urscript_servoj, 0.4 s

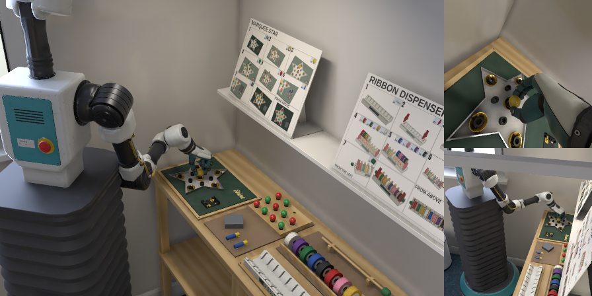R joints 19 -1 70 -30 -65 54, 532 -296 52, 0 0 -100, 69 -73 0, 21, tips 14 29 124, 24 66 126, 6 65 125, -10 41 57, -22 42 52. Torso joints 447. Base. Camera -1188 -744 1160, 85 18 -49, 21 -98 1
servoj([0.3290, -0.0157, 1.2171, -0.5271, -1.1265, 0.9431])
rq_move(198)
set_thumb([0.014, 0.029, 0.124])
set_index([0.024, 0.066, 0.126])
set_middle([0.006, 0.065, 0.125])
set_ring([-0.010, 0.041, 0.057])
set_little([-0.022, 0.042, 0.052])
set_torso([0.447])
set_base([0.000, 0.000, 0.0000])

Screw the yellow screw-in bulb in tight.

servoj([0.3480, -0.0303, 1.1808, -0.5799, -1.1543, 1.0335])
rq_move(173)
set_thumb([0.014, 0.023, 0.124])
set_index([0.023, 0.072, 0.126])
set_middle([0.006, 0.071, 0.125])
set_little([-0.022, 0.040, 0.052])
set_base([0.000, 0.000, 0.0003])
